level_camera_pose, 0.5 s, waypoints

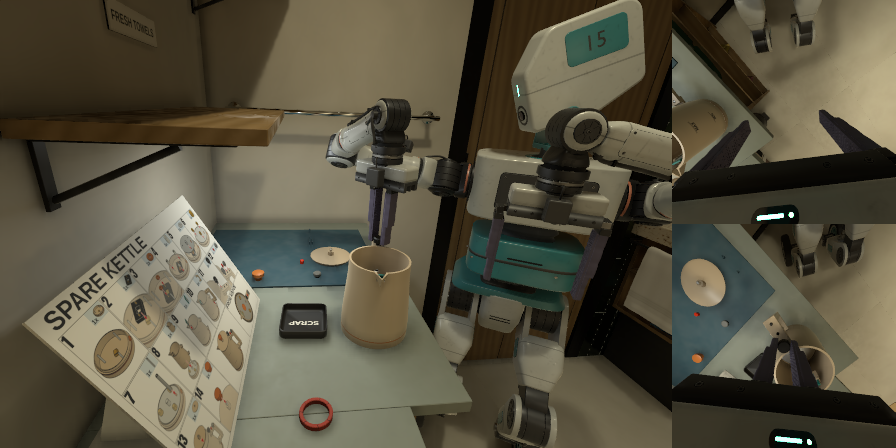R 110 276 669, 0 100 0, 69 0 -72, 22. L 359 280 503, 0 100 0, 92 0 -40, 128. Base. Camera 1261, 2 35 94, 100 -5 0
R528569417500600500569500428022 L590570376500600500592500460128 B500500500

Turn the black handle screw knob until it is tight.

R528569417500600500458500409000
